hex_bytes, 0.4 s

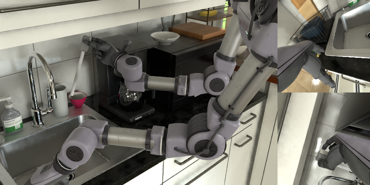R -200 343 1173, -93 -36 6, 1 15 99, 17, tips 15 24 124, 22 68 125, 5 45 64, -12 43 56, -28 40 51. L -249 651 666, 0 100 0, 99 0 -15, 96, tips 15 12 123, 26 -105 124, 5 -106 125, -16 -106 122, -40 -102 103. Base. Camera 725, 0 43 90, 100 0 0

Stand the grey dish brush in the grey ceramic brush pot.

80AAEC9DF66F9AB725FA4800800800800800800800800800800800800800800800800800800800800800000800800800800800800800800800800800800800800800800800800
